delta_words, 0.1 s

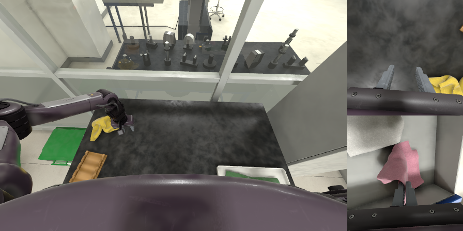R 415 862 -258, 39 92 -1, 92 -39 -3, 3. L -274 714 345, 0 100 -1, -98 0 -18, 46. Base. Head 0 58. Camera 1621, 0 85 53, 100 0 0

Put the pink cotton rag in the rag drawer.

R left 17 down 8 away 1 tipleft 1 open 2 L right 0 B500500500
